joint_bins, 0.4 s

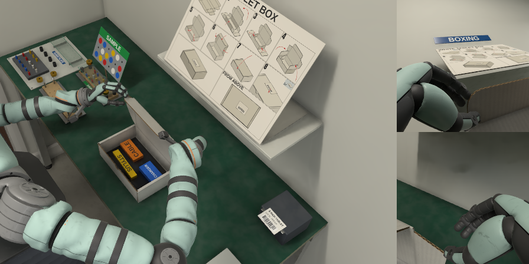R joints 51 66 -49 108 75 -54 81, 529 -179 218, 0 50 -86, 100 -1 -1, 22, tips 13 22 104, 18 57 105, 4 57 105. L joints 9 26 -20 105 -25 22 60, 482 98 227, 61 -76 -25, -36 2 -93, 19, tips 13 -25 104, 18 -57 105, 4 -56 105. Torso joints 294. Base. Camera 11 -763 1216, 45 47 -76, 77 -63 6

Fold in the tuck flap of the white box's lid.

128 128 128 128 128 128 128 72 128 128 128 128 128 128 128 128 128 141 181 106 163 171 40 189 73 128 136 129 128 125 129 128 125 128 128 128 128 128
